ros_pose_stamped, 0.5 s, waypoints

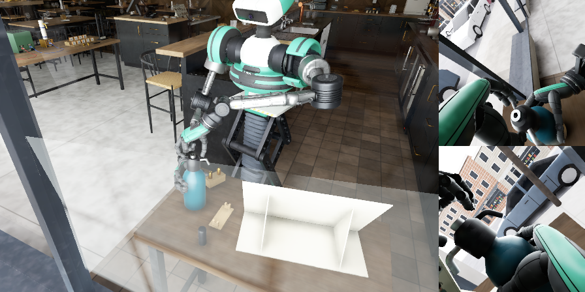R 519 77 126, 10 99 0, 99 -10 0, 87, tips 16 -10 124, 21 92 126, 4 93 126, -12 92 122, -27 95 107. L 520 72 245, 0 0 -100, -63 77 0, 53, tips 15 -12 124, 23 -81 125, 6 -81 125, -10 -41 64, -21 -39 59. Base. Camera 1124 704 802, -66 -55 -52, -65 76 2
right_pose: {position: {x: 0.5194, y: 0.0774, z: 0.1263}, orientation: {x: -0.525, y: -0.476, z: -0.525, w: 0.472}}
right_gripper: {position: 0.0873}
right_thumb: {thumb_x: 0.0156, thumb_y: -0.0096, thumb_z: 0.1238}
right_index: {index_x: 0.0214, index_y: 0.0925, index_z: 0.1257}
right_middle: {middle_x: 0.0041, middle_y: 0.0929, middle_z: 0.1256}
right_ring: {ring_x: -0.0120, ring_y: 0.0922, ring_z: 0.1217}
right_little: {little_x: -0.0274, little_y: 0.0947, little_z: 0.1071}
left_pose: {position: {x: 0.5196, y: 0.0723, z: 0.2450}, orientation: {x: 0.336, y: -0.942, z: 0.000, w: 0.002}}
left_gripper: {position: 0.0533}
left_thumb: {thumb_x: 0.0150, thumb_y: -0.0123, thumb_z: 0.1242}
left_index: {index_x: 0.0234, index_y: -0.0807, index_z: 0.1254}
left_middle: {middle_x: 0.0061, middle_y: -0.0805, middle_z: 0.1253}
left_ring: {ring_x: -0.0102, ring_y: -0.0409, ring_z: 0.0637}
left_little: {little_x: -0.0213, little_y: -0.0389, little_z: 0.0590}
base: {forward: 0.0000, left: 0.0000, turn_left: 0.000}

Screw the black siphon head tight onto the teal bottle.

right_pose: {position: {x: 0.5199, y: 0.0775, z: 0.1258}, orientation: {x: -0.526, y: -0.474, z: -0.524, w: 0.474}}
right_gripper: {position: 0.0724}
right_thumb: {thumb_x: 0.0150, thumb_y: 0.0000, thumb_z: 0.1264}
right_index: {index_x: 0.0207, index_y: 0.0847, index_z: 0.1267}
right_middle: {middle_x: 0.0041, middle_y: 0.0904, middle_z: 0.1256}
right_ring: {ring_x: -0.0119, ring_y: 0.0889, ring_z: 0.1218}
right_little: {little_x: -0.0277, little_y: 0.0902, little_z: 0.1084}
left_pose: {position: {x: 0.5202, y: 0.0716, z: 0.2442}, orientation: {x: 0.743, y: -0.669, z: -0.001, w: -0.001}}
left_gripper: {position: 0.0530}
left_thumb: {thumb_x: 0.0152, thumb_y: -0.0119, thumb_z: 0.1242}
left_index: {index_x: 0.0234, index_y: -0.0809, index_z: 0.1254}
left_middle: {middle_x: 0.0061, middle_y: -0.0804, middle_z: 0.1253}
left_ring: {ring_x: -0.0102, ring_y: -0.0399, ring_z: 0.0659}
left_little: {little_x: -0.0207, little_y: -0.0391, little_z: 0.0594}
base: {forward: 0.0000, left: 0.0002, turn_left: 0.000}
